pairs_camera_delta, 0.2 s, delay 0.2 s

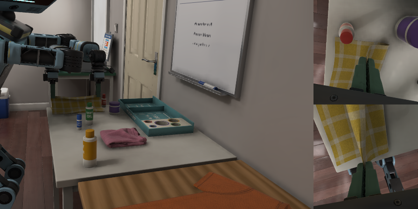R -536 -44 1490, -2 99 10, 38 10 -92, 2. L -318 -52 1573, 0 100 9, 38 8 -92, 2. Base. Camera 1248, 7 -96 -26

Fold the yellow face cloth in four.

R: position x=-8 y=+10 z=+20 rotation rx=-1.1 ry=-0.1 rz=-0.5 grip=-2 | L: position x=-8 y=+10 z=+21 rotation rx=-1.2 ry=+0.2 rz=-0.9 grip=-1 | base forward=+0 left=+0 turn_left=+0.0
